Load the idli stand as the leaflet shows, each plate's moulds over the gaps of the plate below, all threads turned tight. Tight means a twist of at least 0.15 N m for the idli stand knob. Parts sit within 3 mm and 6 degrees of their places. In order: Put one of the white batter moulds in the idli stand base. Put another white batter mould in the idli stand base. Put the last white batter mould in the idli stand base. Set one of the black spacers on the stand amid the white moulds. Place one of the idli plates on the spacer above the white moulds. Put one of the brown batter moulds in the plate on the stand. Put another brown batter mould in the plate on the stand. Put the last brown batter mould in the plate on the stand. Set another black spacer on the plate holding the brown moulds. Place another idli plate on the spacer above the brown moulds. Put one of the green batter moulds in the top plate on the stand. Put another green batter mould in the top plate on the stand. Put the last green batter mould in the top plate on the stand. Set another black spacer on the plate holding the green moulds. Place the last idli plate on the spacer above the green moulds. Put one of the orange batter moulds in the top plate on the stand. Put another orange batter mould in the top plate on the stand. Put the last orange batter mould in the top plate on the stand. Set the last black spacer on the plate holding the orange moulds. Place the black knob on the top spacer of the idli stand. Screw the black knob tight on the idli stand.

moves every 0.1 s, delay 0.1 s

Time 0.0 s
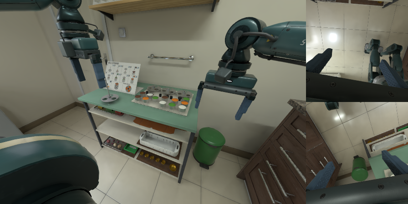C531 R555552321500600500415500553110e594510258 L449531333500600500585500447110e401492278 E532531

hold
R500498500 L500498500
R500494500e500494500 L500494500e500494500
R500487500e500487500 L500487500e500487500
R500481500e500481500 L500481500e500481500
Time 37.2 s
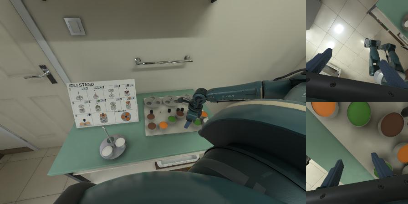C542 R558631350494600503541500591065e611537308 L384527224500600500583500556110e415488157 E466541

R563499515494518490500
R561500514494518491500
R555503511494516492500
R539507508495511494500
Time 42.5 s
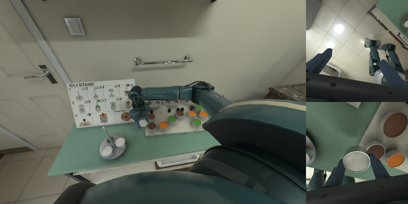C542 R484629344512598488572500570054e554566339 L384527224500600500583500556110e415488157 E466541

R446500489
R446500486
R448500483
R449501478
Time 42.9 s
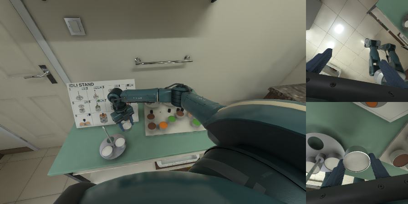C542 R462629339512598488572500570054e532568337 L384527224500600500583500556110e415488157 E466541

R452502476
R457507477
R464514480
R479519489
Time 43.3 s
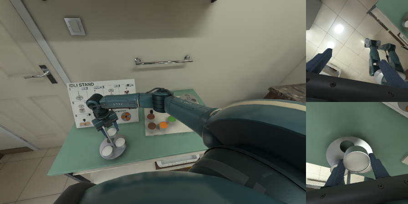C542 R443632329512598488572500570054e512568330 L384527224500600500583500556110e415488157 E466541

R492519496
R499512500
hold
hold
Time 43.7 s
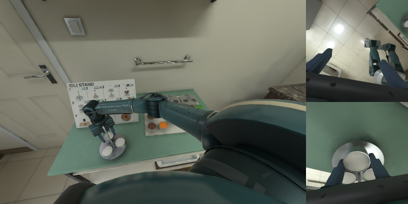C542 R439638327512599488572500570054e506571325 L384527224500600500583500556110e415488157 E466541

hold
R501501500
R501503500
R501505500
R501505500
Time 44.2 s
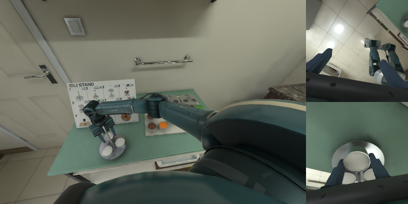C542 R439638327512599488572500570054e506571325 L384527224500600500583500556110e415488157 E466541

R500506500
R500506501
R500506500
R500505500
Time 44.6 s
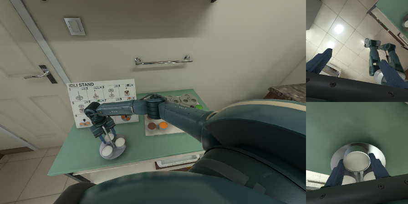C542 R439641327512599488572500570054e506572324 L384527224500600500583500556110e415488157 E466541

R500503500
hold
hold
R500500500
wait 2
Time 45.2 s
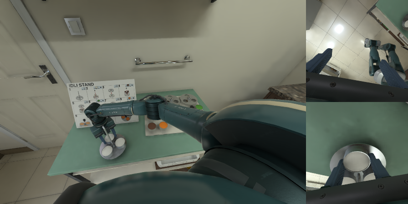C542 R439642327512599488572500570054e505572324 L384527224500600500583500556110e415488157 E466541

hold
R500500500500500500511
hold
hold
hold
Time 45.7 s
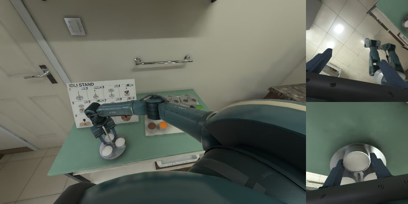C542 R439642327512599488572500570063e505572324 L384527224500600500583500556110e415488157 E466541

R500498500
R500492500
R501481502
R503468504
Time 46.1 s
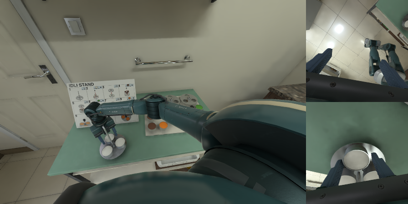C542 R439640327512599488572500570065e506572324 L384527224500600500583500556110e415488157 E466541

R513466509500500500491
R533481519
R550496528499500499485
R557504531
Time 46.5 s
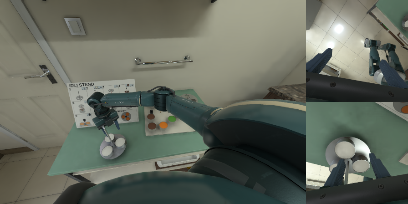C541 R448629333512599489572499570052e513567331 L384527224500600500583500556110e415488157 E466541

R556504531500499501494
R554503533503497503500
R551503536505493505497
R546503538508488509500
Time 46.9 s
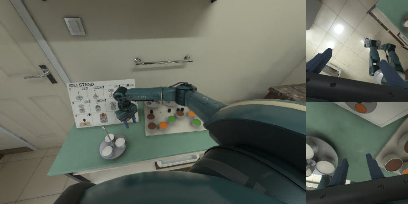C542 R469630345510599490570500571042e537567338 L384527224500600500583500556110e415488157 E466541

R538501538511484513500
R530500536512482516500
R522500531511482517500
R518499529509482518500
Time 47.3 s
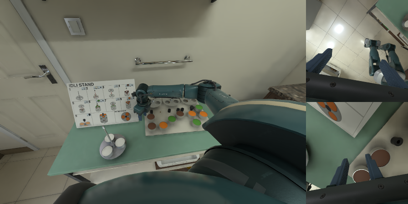C542 R486631362490599506551500586039e560564339 L384527224500600500583500556110e415488157 E466541

R516498527508482518500
R516498526507482519500
R517498526506481520500
R517497525505481520500
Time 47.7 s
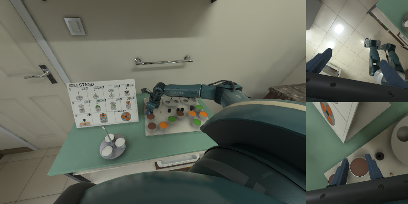C542 R493630373462592510527501596039e577562334 L384527224500600500583500556110e415488157 E466541

R516497525504482520500
R516498524502482520500
R514501521501484518500
R509506514501488513500
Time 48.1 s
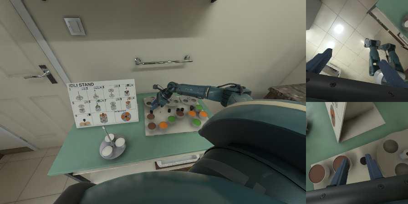C542 R500630383437577500501501600039e583564330 L384527224500600500583500556110e415488157 E466541

R505508506501493508500
hold
R500501500
hold
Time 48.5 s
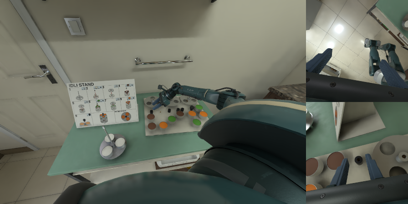C542 R502632386429571495493500600039e581569329 L384527224500600500583500556110e415488157 E466541

R500501500
R499502500
R496506500
R492513499
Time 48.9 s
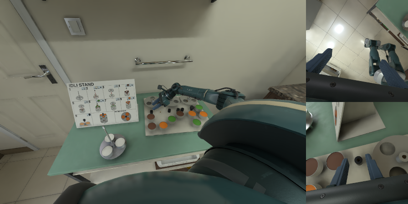C542 R502632386429571495493500600039e580569329 L384527224500600500583500556110e415488157 E466541

R489522498
R489526498
R494521499
R499513500
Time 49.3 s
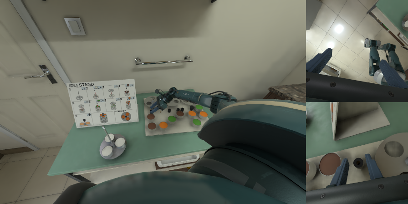C542 R498641385430571495492500600039e575574330 L384527224500600500583500556110e415488157 E466541

R501506500
hold
hold
R499500500500500500461
hold
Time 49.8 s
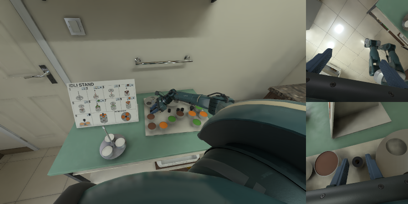C542 R498644385430571495493500600039e574575329 L384527224500600500583500556110e415488157 E466541

R500500500
hold
hold
hold
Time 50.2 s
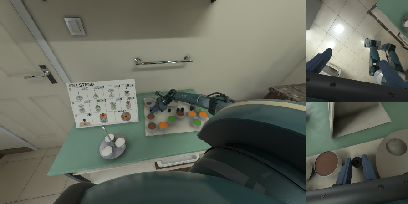C542 R498644385430571495493500600023e574575330 L384527224500600500583500556110e415488157 E466541

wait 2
R500492500
R500482500
R499468498
R496460494500499500500
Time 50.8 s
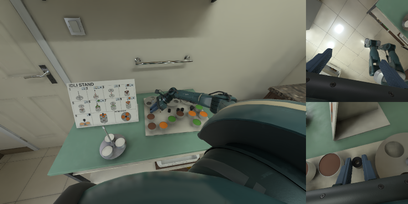C542 R498640385430571495493500600023e575574330 L384527224500600500583500556110e415488157 E466541

R487460482500497500500
R478468469499496500500
R472473461499495500500
R471475460500495500500
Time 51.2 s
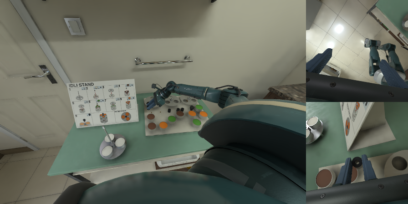C542 R491624376430571492489500599023e582567330 L384527224500600500583500556110e415488157 E466541

R471475459500495500500
R471475459500495500500
R471475459500495501500
R470476459500495501500e493494506
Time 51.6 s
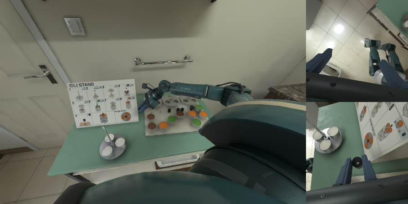C542 R479613359431571488482499598023e583563331 L384527224500600500583500556110e415488157 E466541

R471476458499495500500
R471475459499495500500
R471475459500495500500
R471476459500494500500
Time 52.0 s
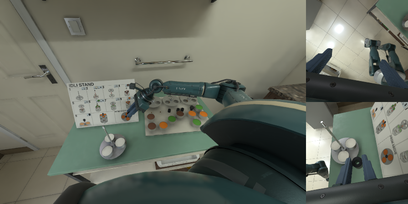C542 R467603342432571483475500597023e578561333 L384527224500600500583500556110e415488157 E466541

R471476460500495500500
R473478462500495500500
R479482470500496500500
R487489481
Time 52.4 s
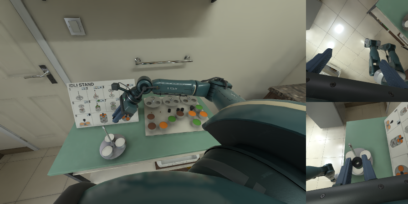C542 R456595327433571479469500595023e568561337 L384527224500600500583500556110e415488157 E466541

R494494491
hold
hold
hold
R496500499
